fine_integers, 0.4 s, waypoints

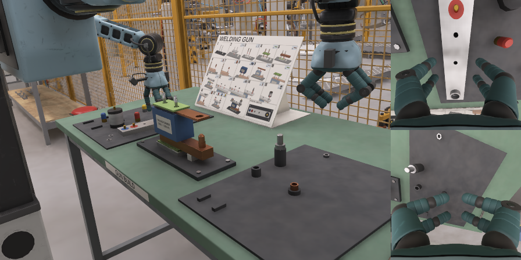R 461 -383 165, 0 0 -100, 32 -95 0, 18, tips 19 -17 109, 19 17 109, -19 17 109, -19 -16 109. L 424 268 55, 0 0 -100, 8 100 0, 69, tips 19 43 131, 19 -43 131, -19 -43 131, -19 43 131. Base. Camera -129 -778 381, 52 79 -33, 81 -58 -9
46051,-38309,16546,-30998,-5060,-24,1764,1886,-1715,10910,1857,1669,10920,-1857,1726,10932,-1857,-1650,10910,42353,26830,5456,-1240,-31374,-43,6924,1859,4282,13097,1857,-4262,13123,-1857,-4303,13135,-1857,4263,13109,0,0,0

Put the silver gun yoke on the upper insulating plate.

46050,-38295,16545,-30994,-5061,-17,1793,1886,-1730,10918,1857,1690,10952,-1857,1720,10963,-1857,-1684,10941,42258,26775,1528,-1253,-31396,-43,7007,1859,4339,13102,1857,-4291,13132,-1857,-4343,13133,-1857,4285,13120,5,-8,-1
